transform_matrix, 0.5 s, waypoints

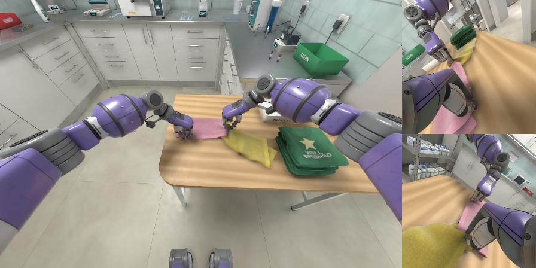R 562 -128 851, 0 0 -100, -1 100 0, 0, tips 15 37 123, 16 55 124, 7 45 63, -10 43 56. L 538 70 815, 0 -1 -100, -5 100 -1, 0, tips 16 -37 123, 17 -55 123, 7 -45 63, -10 -43 56. Base. Head 0 52. Camera 161 0 1309, 62 0 -78, 0 -100 0
right matrix: -1.000 -0.006 0.000 0.562 -0.006 1.000 0.001 -0.128 0.000 0.001 -1.000 0.851; gripper: 0.000; thumb: 0.015 0.037 0.123; index: 0.016 0.055 0.124; middle: 0.007 0.045 0.063; ring: -0.010 0.043 0.056
left matrix: -0.999 -0.050 -0.002 0.538 -0.050 0.999 -0.010 0.070 0.002 -0.010 -1.000 0.815; gripper: 0.000; thumb: 0.016 -0.037 0.123; index: 0.017 -0.055 0.123; middle: 0.007 -0.045 0.063; ring: -0.010 -0.043 0.056
base: 0.000 0.000 0.000
head: -0.002 0.902

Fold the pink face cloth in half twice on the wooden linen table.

right matrix: -1.000 -0.006 -0.001 0.562 -0.006 1.000 0.001 -0.128 0.001 0.001 -1.000 0.851; thumb: 0.016 0.046 0.120; index: 0.018 0.047 0.121
left matrix: -0.999 -0.050 -0.002 0.550 -0.050 0.999 -0.010 0.069 0.003 -0.010 -1.000 0.834; thumb: 0.016 -0.044 0.121; index: 0.017 -0.051 0.122; ring: -0.010 -0.042 0.056
